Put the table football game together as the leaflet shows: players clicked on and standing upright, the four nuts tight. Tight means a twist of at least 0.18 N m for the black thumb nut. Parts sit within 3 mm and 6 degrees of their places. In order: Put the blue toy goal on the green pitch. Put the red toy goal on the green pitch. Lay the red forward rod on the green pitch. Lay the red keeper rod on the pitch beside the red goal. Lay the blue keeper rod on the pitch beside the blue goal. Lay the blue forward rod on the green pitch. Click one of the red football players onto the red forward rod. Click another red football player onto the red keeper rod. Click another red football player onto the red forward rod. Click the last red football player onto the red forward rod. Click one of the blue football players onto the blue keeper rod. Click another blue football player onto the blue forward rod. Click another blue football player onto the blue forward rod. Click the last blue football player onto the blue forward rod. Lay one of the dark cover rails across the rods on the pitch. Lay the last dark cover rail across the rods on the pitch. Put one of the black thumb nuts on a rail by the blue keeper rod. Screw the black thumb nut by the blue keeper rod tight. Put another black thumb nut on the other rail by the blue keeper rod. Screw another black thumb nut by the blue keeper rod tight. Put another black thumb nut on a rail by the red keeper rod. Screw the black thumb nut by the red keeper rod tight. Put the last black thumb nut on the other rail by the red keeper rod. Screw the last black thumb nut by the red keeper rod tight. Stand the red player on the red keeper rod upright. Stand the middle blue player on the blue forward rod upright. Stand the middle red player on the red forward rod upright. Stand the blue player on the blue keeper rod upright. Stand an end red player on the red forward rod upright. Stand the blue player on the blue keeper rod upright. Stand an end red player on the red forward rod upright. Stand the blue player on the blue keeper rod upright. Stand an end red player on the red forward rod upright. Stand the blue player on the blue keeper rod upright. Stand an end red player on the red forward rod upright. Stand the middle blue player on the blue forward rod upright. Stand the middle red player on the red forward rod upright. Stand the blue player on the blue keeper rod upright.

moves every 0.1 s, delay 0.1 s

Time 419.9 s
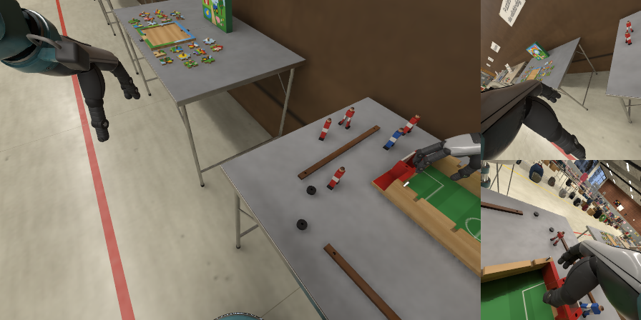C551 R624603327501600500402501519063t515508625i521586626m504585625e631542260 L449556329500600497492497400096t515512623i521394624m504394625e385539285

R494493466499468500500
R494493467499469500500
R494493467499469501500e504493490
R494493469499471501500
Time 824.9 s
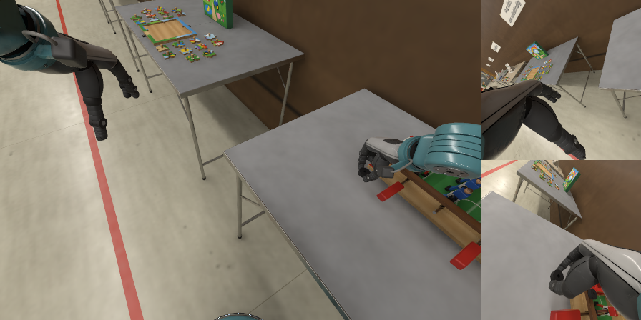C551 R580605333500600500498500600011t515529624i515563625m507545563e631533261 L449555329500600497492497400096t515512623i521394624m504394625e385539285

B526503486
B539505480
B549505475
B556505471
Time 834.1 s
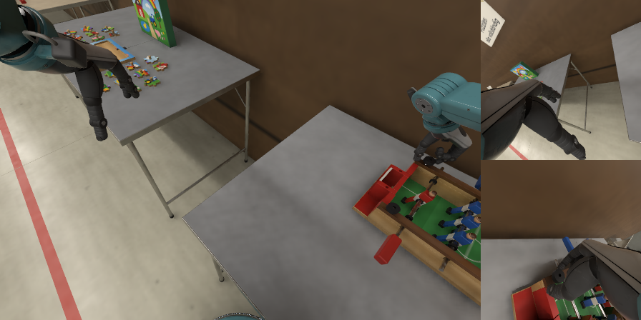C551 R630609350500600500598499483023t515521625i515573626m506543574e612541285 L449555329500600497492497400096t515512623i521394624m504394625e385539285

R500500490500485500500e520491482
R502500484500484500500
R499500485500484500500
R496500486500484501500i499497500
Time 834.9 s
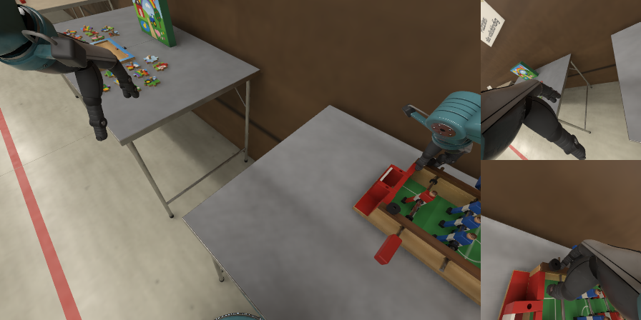C551 R627609341501600500596499529024t515521625i514575625m506543574e626537268 L449555329500600497492497400096t515512623i521394624m504394625e385539285

R488500498500483501500i502493499
R488500502500484500500
R491500506500484500500
R497501509500484500500i500501501e502496497
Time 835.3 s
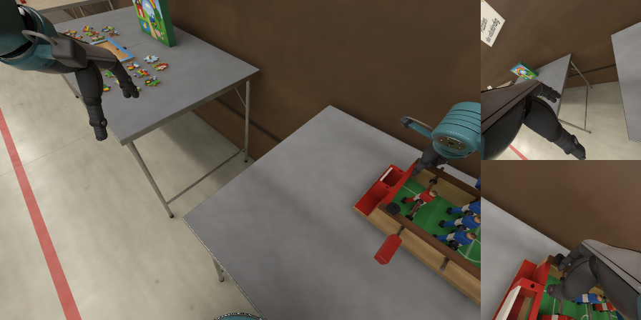C551 R622609341501600500586499551020t515521625i516568624m506543574e629537264 L449555329500600497492497400096t515512623i521394624m504394625e385539285

R502500510500483500500i500503501
R507499510500484500500
R510500508500484500500i500502500
R512500505500484500500
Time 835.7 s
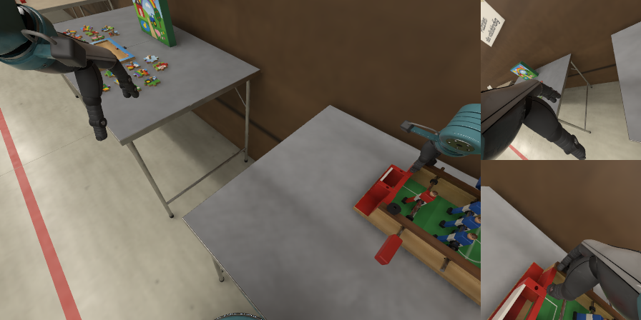C551 R624609345501600500571500570021t515521625i516570625m506543574e630536262 L449555329500600497492497400096t515512623i521394624m504394625e385539285

R513500503500484500500i499502500
R514500501501484500500i499502500
R514500498501484500500
R515501494500484500500i499502500
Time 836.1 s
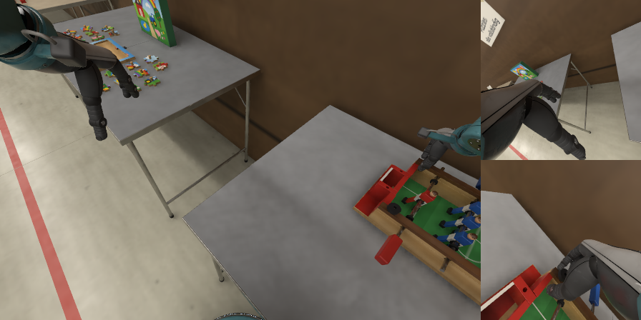C551 R628609346501600501554499584022t515521625i516572625m506543574e632536257 L449555329500600497492497400096t515512623i521394624m504394625e385539285

R515501491499484500500
R512501489500484500500
R509501488500485501500i499498500
R506501487500485501500i499496500
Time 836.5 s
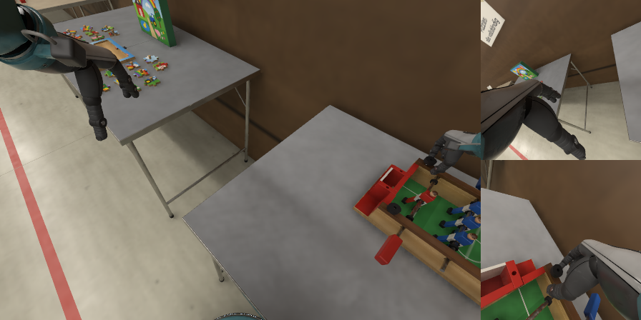C551 R633609342501600501533499595024t515521625i515576625m506543574e635536250 L449555329500600497492497400096t515512623i521394624m504394625e385539285

R504501486499484500500i500494500
R501501486499483500500i501493500
R497500487500483500500i501492500
R492500489500484501500i502492499
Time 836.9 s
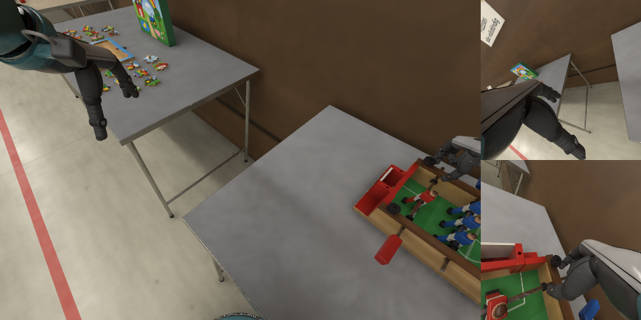C551 R635609337501600501507499600023t515521625i514574626m506543574e636536244 L449555329500600497492497400096t515512623i521394624m504394625e385539285

R488501494499483501500t500501500i502494499
R488501501499483500500
R491501506499484500500i500502500e497497511
R495500509500484500500i499504501
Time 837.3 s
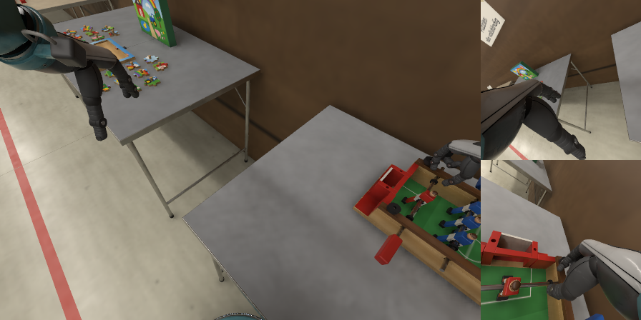C551 R631610336500600500483500599020t515521625i516569625m506543574e636536246 L449555329500600497492497400096t515512623i521394624m504394625e385539285

R498500512500483500500
R500501512500483500500i499504500
R503501513500484500500i499505500
R506500513500484500500i499505500
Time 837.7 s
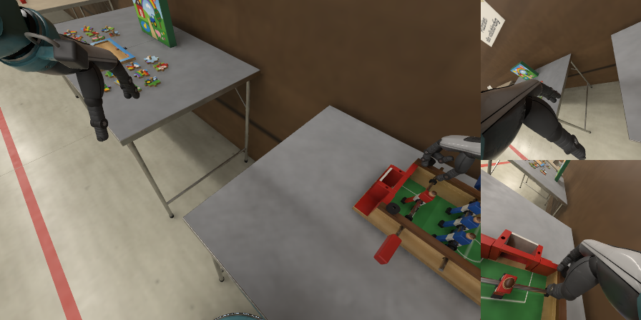C551 R630610341500600500460500592020t515522625i516570625m506543574e634538253 L449555329500600497492497400096t515512623i521394624m504394625e385539285

R507500510500487500500
R505500506500493500500i499503500
hold
Ri500499500
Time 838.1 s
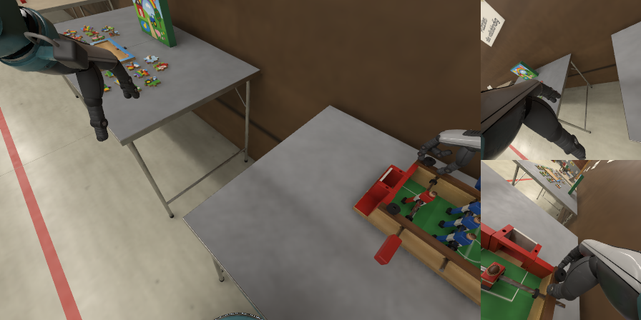C551 R632610344500600500449500586023t515522625i515575625m506543574e631540259 L449555329500600497492497400096t515512623i521394624m504394625e385539285

Ri500498500
hold
R504500502
R509499503500500499500i501498500
R512499502i501497500
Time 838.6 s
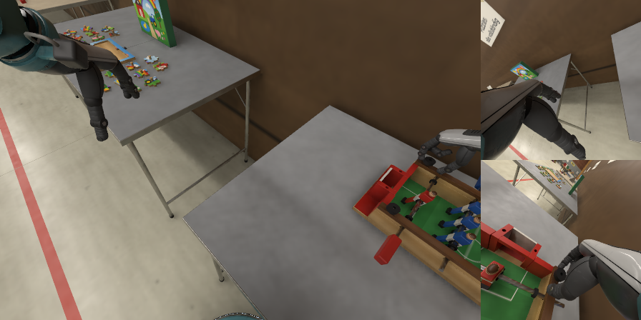C551 R633610345500600500449500586022t515522625i515574625m506543574e631541260 L449555329500600497492497400096t515512623i521394624m504394625e385539285

R513500499
R513501494i500495500
R512501490i500494499
R509501486i500492499
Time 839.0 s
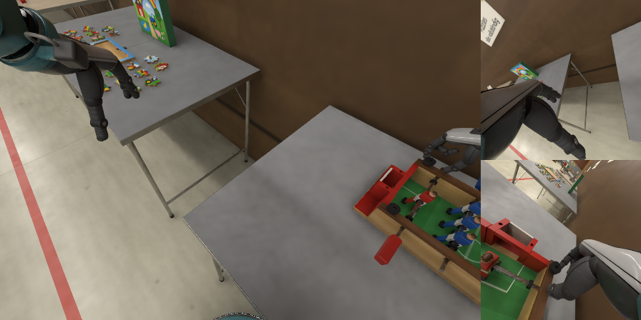C551 R638609344500600501449500586024t515522625i515577626m506543574e631541260 L449555329500600497492497400096t515512623i521394624m504394625e385539285

R505501484i501491499
R498501483i501491499
R492501484i502493499
R487501490i501497500
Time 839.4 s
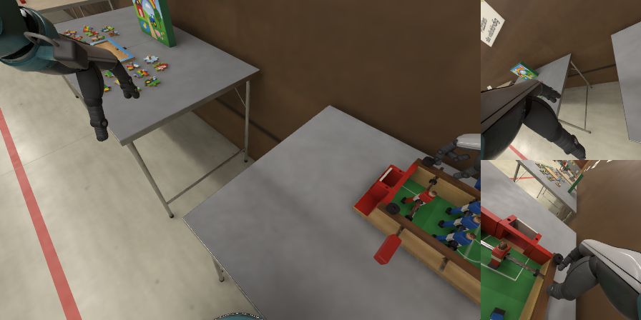C551 R638610337501600500449500586019t515522625i515568625m506543574e634540253 L449555329500600497492497400096t515512623i521394624m504394625e385539285

R485500496i500503501
R485500503i499505501
R487500508
R491500512
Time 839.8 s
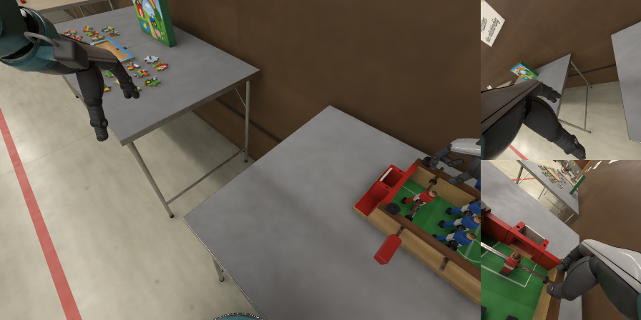C551 R633610338501600500449500586020t515522625i515570626m506543574e634540252 L449555329500600497492497400096t515512623i521394624m504394625e385539285

R494500513i500503500e496498514
R499500513i500503500
R503499513i499504500
R508500511i499504500
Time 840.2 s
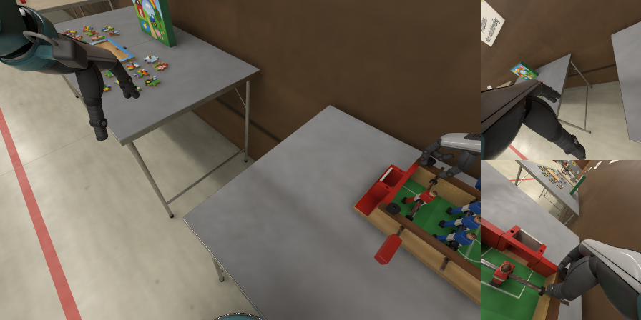C551 R631609343500600500448500586021t515522625i516572625m506543574e632539257 L449555329500600497492497400096t515512623i521394624m504394625e385539285

R512500508
R514500504i499501500
R514500499i499499500
R511501494i499497500
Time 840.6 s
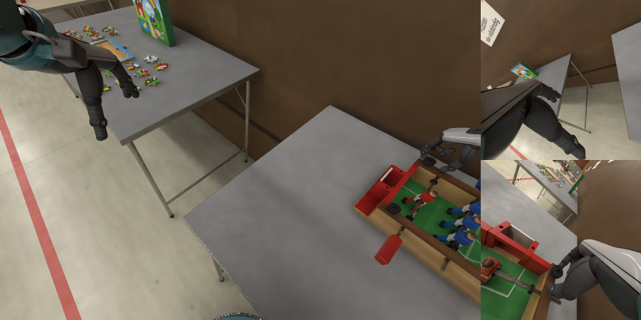C551 R635609345500600500449500586023t515522625i515576626m506543574e630541261 L449555329500600497492497400096t515512623i521394624m504394625e385539285

R510501491
R508501487i501493499
R505501484i501492499
R499501483i502491499
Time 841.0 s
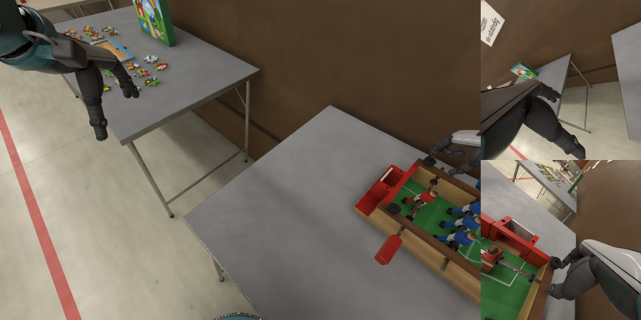C551 R639609341501600501449500586024t515522625i513578626m506543574e632540257 L449555329500600497492497400096t515512623i521394624m504394625e385539285

R492501483i502492499
R485500489i502495500
R484500496i501500500
R485500504i500503501
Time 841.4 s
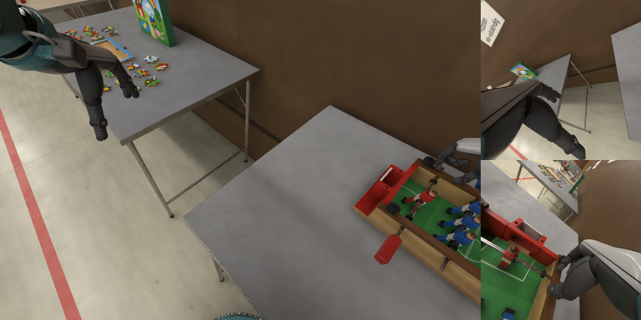C551 R636609336501600500449500586020t515522625i516568625m506543574e634539251 L449555329500600497492497400096t515512623i521394624m504394625e385539285

R488500508
R491500511
R494500513i499504500
R499500513
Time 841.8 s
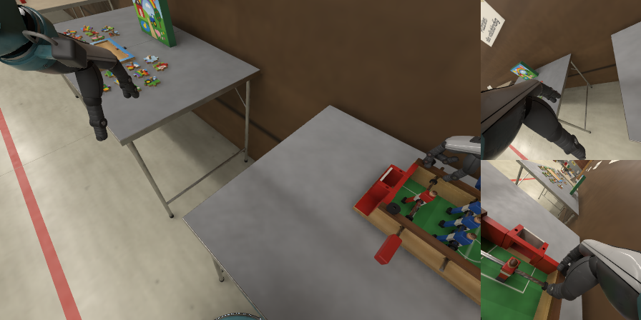C551 R631610340501600500449500586020t515522625i516570625m506543574e633540254 L449555329500600497492497400096t515512623i521394624m504394625e385539285

R503500513
R508500511i498504500
R511500508500501500500
R509500505
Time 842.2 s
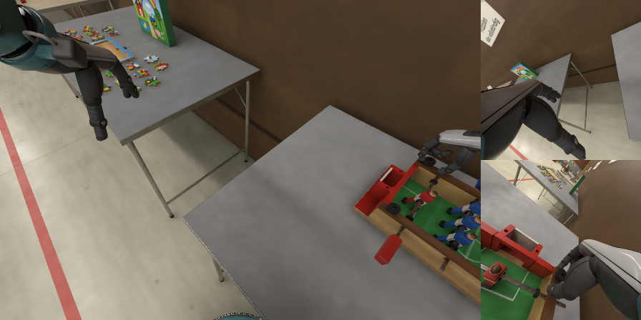C551 R633609344500600500449500586023t515522625i515575625m506543574e631541259 L449555329500600497492497400096t515512623i521394624m504394625e385539285

hold
Ri500498500
Ri500497500
hold
R503500499i501496500
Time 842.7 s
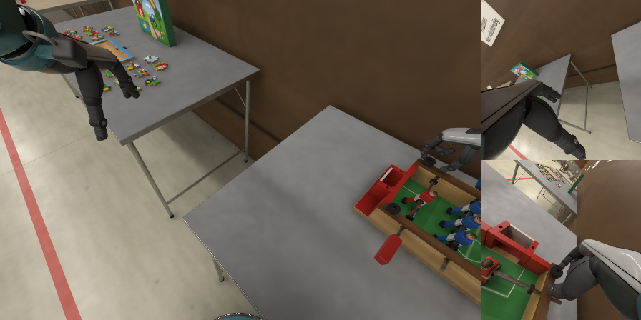C551 R634610345500600500449500586023t515522625i514575625m506543574e631541260 L449555329500600497492497400096t515512623i521394624m504394625e385539285

R508500498
R511500496e500498501
R512500493i501494500
R511500489
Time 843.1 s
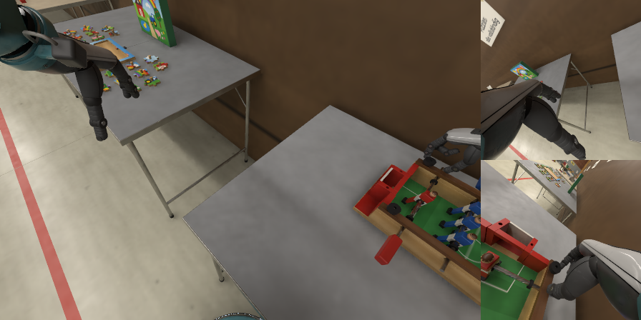C551 R638609344500600500449500586024t515522625i515577626m506543574e631541260 L449555329500600497492497400096t515512623i521394624m504394625e385539285

R508501485i501491499
R502501483i501490499
R495500483
R489500487
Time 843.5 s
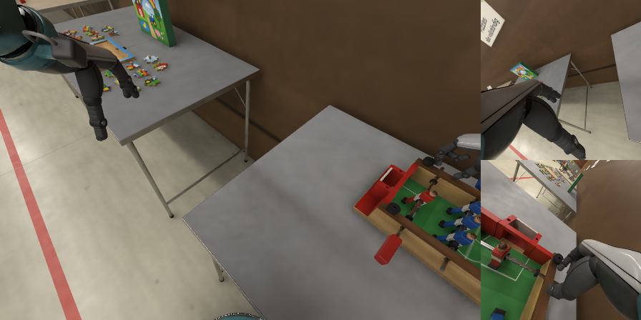C551 R639609338500600500449500586019t515522625i515568625m506543574e633540254 L449555329500600497492497400096t515512623i521394624m504394625e385539285

R486500493i500502500
R485500500i500504500
R487500506i500504500
R489500510
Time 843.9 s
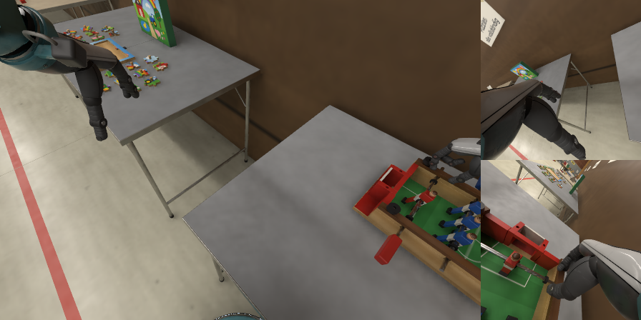C551 R633610337500600500449500586020t515522625i516569625m506543574e634539252 L449555329500600497492497400096t515512623i521394624m504394625e385539285

R492500513i499504501
R497500513
R501499513i499504501
R506500513500500500500i499504500
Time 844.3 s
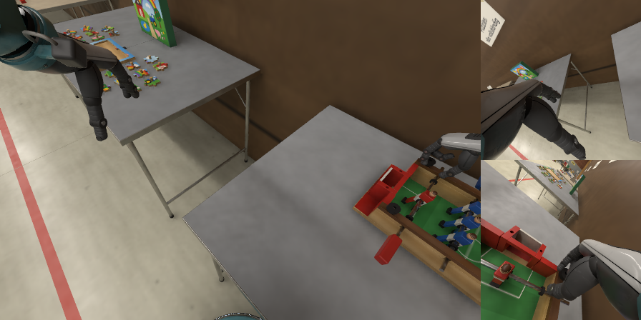C551 R631609342500600500449500586021t515522625i516571626m506543574e633540256 L449555329500600497492497400096t515512623i521394624m504394625e385539285

R511500511i498504500
R513500506
R514500501i499499500
R512500497i500498499
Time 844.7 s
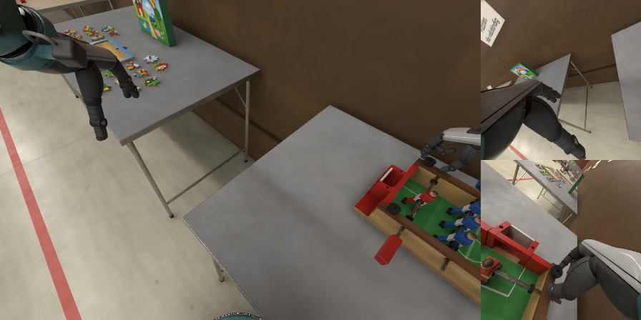C551 R636609345500600500449500586023t515522625i514577626m506543574e630541261 L449555329500600497492497400096t515512623i521394624m504394625e385539285

R511501493i500496499
R510501489i501495499
R507500486i501494500
R502500484i502493500e507494485
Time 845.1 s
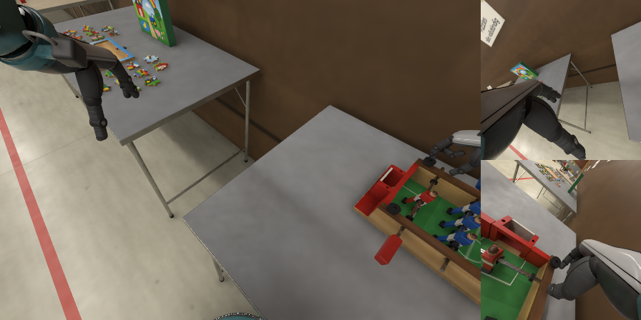C551 R640609340500600500449500586023t515522625i514575625m506543574e631541258 L449555329500600497492497400096t515512623i521394624m504394625e385539285

R495500483i502493500e508493482
R489500486i502494499e507494483
R485500493i501498500
R485500501i500502500
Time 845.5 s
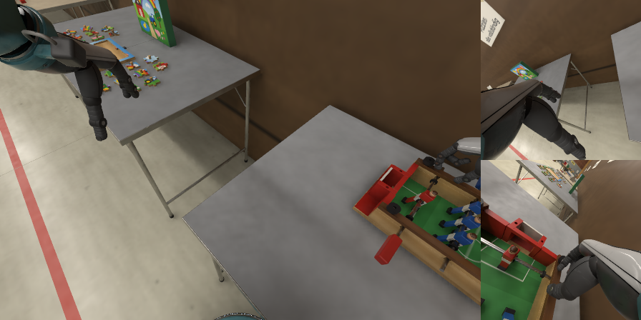C551 R636609336501600500449500586020t515522625i516569625m506543574e634539251 L449555329500600497492497400096t515512623i521394624m504394625e385539285

R486500507
R489500510i499502500
R492500512i499504501
R497500514
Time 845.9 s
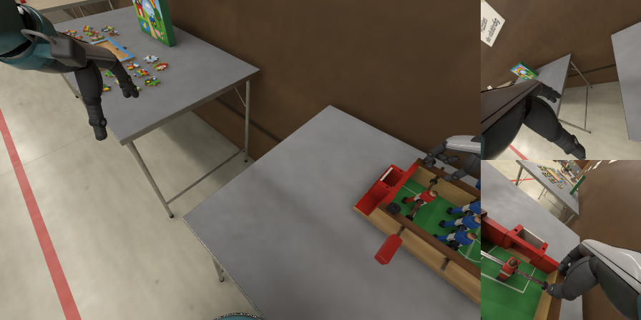C551 R631609340500600499449501586020t515522625i516569625m506543574e634539254 L449555329500600497492497400096t515512623i521394624m504394625e385539285

R501500514i499504501
R506500513i498505501
R511500510i498504500
R513500506
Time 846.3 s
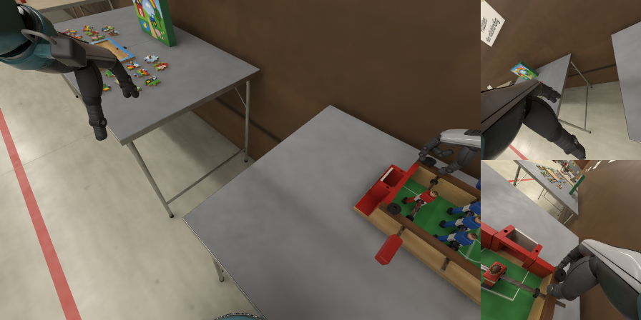C551 R633609344500600500449500586023t515522625i515576626m506543574e631540259 L449555329500600497492497400096t515512623i521394624m504394625e385539285

R514500501i499499499
R506501501i500498499
R492501505i500496499
R485500507500494500500i501495500
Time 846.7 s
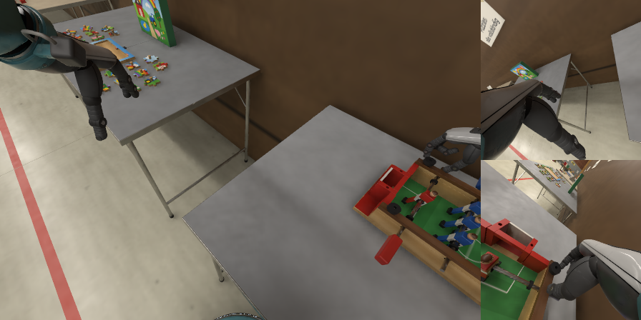C551 R635609345500600500449500586023t515522625i514575625m506543574e630541261 L449555329500600497492497400096t515512623i521394624m504394625e385539285

R489500504500482500500
R496501501500479500500
R499501500500487500500
R500500500
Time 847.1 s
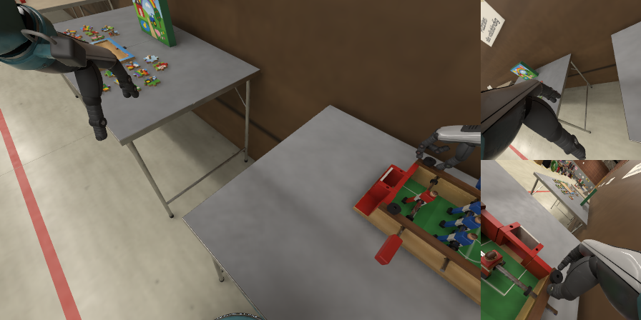C551 R632609346500600500431500572021t515522625i515572625m506543574e626544268 L449555329500600497492497400096t515512623i521394624m504394625e385539285

hold
hold
hold
Rt500506500i500495500
hold
